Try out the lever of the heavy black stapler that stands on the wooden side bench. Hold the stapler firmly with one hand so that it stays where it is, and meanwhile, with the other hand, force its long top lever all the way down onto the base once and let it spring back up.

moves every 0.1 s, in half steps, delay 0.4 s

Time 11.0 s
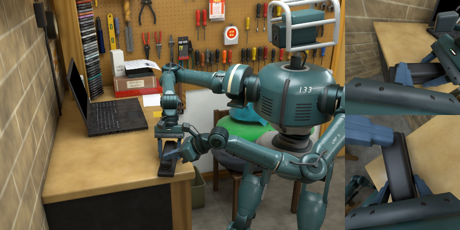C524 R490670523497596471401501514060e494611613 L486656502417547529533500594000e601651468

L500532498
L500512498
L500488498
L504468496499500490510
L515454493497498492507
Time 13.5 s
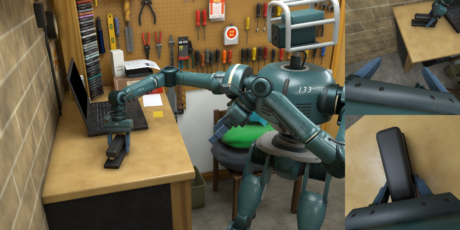C524 R436670541497596471401501513060e492614610 L527627486433574507524513596110e612631447

R434496519
R451498514
R465498511
R481498507
hold
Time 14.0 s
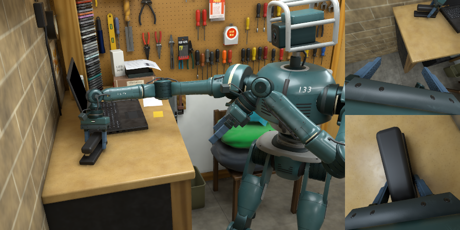C524 R411670549497596471401501513060e485622592 L527627486433574507524513596110e613631447

hold
R500498500502500500516
hold
hold
hold
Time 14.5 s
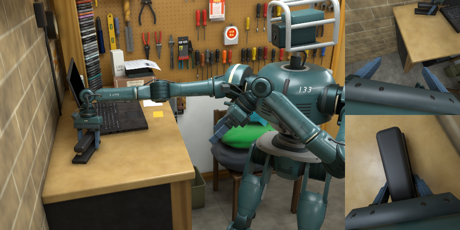C524 R405670551496596471401500513060e482619575 L527627486433574507524513596110e613631447

R500498502500500500534
R502480504
R506456506
R518434507
R534422506
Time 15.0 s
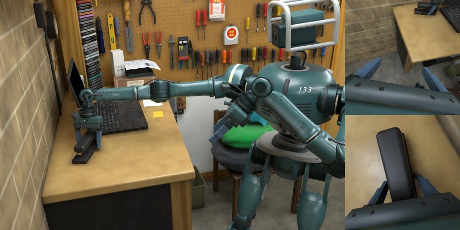C524 R405670551496596471401500513080e482619575 L527627486433574507524513596110e613631447

R550420504
R564422501
R568434501
R558452500
R538472499
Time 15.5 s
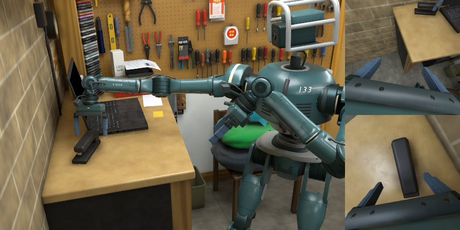C524 R410654552496596471401500513110e483617586 L527627486433574507524513596110e613631447

hold
hold
hold
R500500500
hold
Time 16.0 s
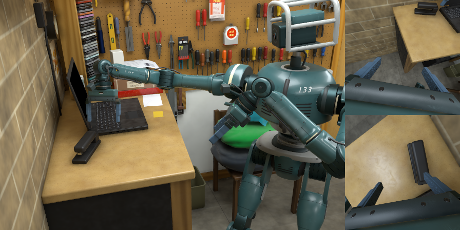C524 R424641552496596472401500513110e488615602 L527627486433574507524513596110e613631447

hold
R500502500
hold
hold
hold
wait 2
